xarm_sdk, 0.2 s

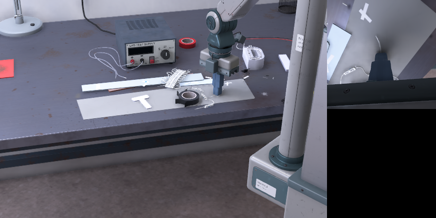R 214 581 14, -1 0 -100, 1 -100 0, 0. Camera -927 -293 810, 62 59 -52, 69 -72 0
arm.set_servo_cartesian([214.4, 580.8, 13.6, 179.8, 0.3, 0.6])
arm.set_gripper_position(0)

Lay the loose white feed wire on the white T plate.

arm.set_servo_cartesian([214.0, 580.5, 21.8, 179.7, 0.3, 0.8])
